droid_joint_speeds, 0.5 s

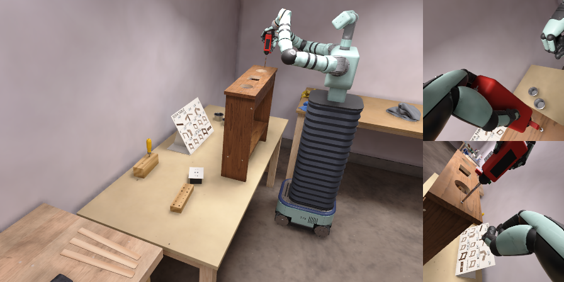R joints 72 52 -39 101 112 -75 20, 486 -64 1348, 13 25 -96, 45 85 28, 0, tips 29 54 86, 17 35 54, 5 34 53. L joints 85 50 -30 99 117 -123 83, 473 119 1451, 5 -9 -99, -93 36 -8, 33, tips 28 -16 104, 16 -64 105, 3 -58 104. Torso joints 438. Base. Camera 114 2157 1787, 29 -83 -47, -93 -35 4

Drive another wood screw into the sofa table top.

[0.00, 0.00, 0.00, 0.00, 0.00, 0.00, 0.00, 1.00, 0.000, 0.000, 0.000, 0.000, 0.000, 0.000, 0.000, 0.000, 0.000, 0.00, 0.00, 0.00, 0.00, 0.00, 0.00, 0.00, 0.78, 0.000, 0.000, 0.000, 0.000, 0.000, 0.000, 0.000, 0.000, 0.000, 0.000, 0.000, 0.000, 0.000]
